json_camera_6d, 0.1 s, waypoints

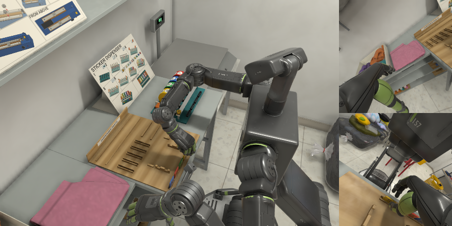R 71 171 1217, 0 73 68, 92 27 -30, 22, tips 15 30 124, 23 70 126, 6 62 125, -10 40 66, -21 39 59. L -51 310 801, 1 73 68, 95 20 -23, 96, tips 15 12 123, 21 -106 124, 4 -106 125, -13 -107 122, -28 -104 102. Base. Camera 1792, 0 -73 -68
{"right": {"position": [0.071, 0.171, 1.217], "rotation": [0.400, -0.625, 0.670, 0.916, 0.270, -0.295], "gripper": 0.022, "thumb": [0.015, 0.030, 0.124], "index": [0.023, 0.070, 0.126], "middle": [0.006, 0.062, 0.125], "ring": [-0.010, 0.040, 0.066], "little": [-0.021, 0.039, 0.059]}, "left": {"position": [-0.051, 0.310, 0.801], "rotation": [0.311, -0.648, 0.695, 0.950, 0.205, -0.234], "gripper": 0.096, "thumb": [0.015, 0.012, 0.123], "index": [0.021, -0.106, 0.124], "middle": [0.004, -0.106, 0.125], "ring": [-0.013, -0.107, 0.122], "little": [-0.028, -0.104, 0.102]}, "base": [0.000, 0.000, 0.000]}

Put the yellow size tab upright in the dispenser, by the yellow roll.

{"right": {"position": [0.072, 0.170, 1.217], "rotation": [0.400, -0.625, 0.670, 0.916, 0.270, -0.295], "gripper": 0.012, "thumb": [0.016, 0.040, 0.121], "index": [0.023, 0.068, 0.125], "middle": [0.006, 0.058, 0.123], "ring": [-0.010, 0.040, 0.065], "little": [-0.021, 0.040, 0.059]}, "left": {"position": [-0.050, 0.310, 0.801], "rotation": [0.309, -0.645, 0.699, 0.951, 0.210, -0.227], "gripper": 0.096, "thumb": [0.015, 0.012, 0.123], "index": [0.021, -0.106, 0.124], "middle": [0.004, -0.106, 0.125], "ring": [-0.013, -0.107, 0.122], "little": [-0.028, -0.104, 0.102]}, "base": [0.000, 0.000, 0.001]}
